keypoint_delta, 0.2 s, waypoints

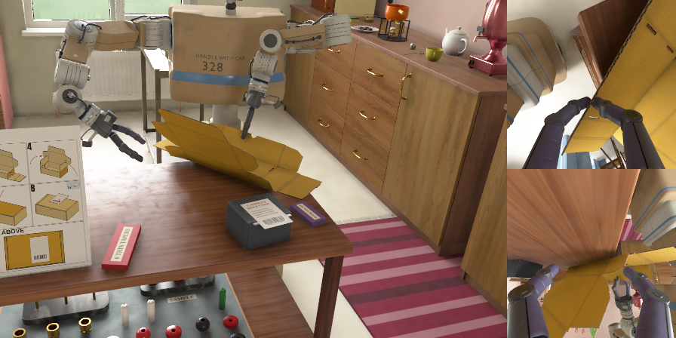R -286 620 1342, 78 62 10, -13 0 99, 100, tips 0 -59 146, 0 58 147. L 10 638 1536, -23 94 -24, -2 -25 -97, 0, tips 0 7 145, 0 -7 146. Base. Camera 1497, 3 44 90, 100 -6 0

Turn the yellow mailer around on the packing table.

R500500500500500496499500505t500499500i500500500 L492502498498497495492496495t500482491i500530482 B500500500
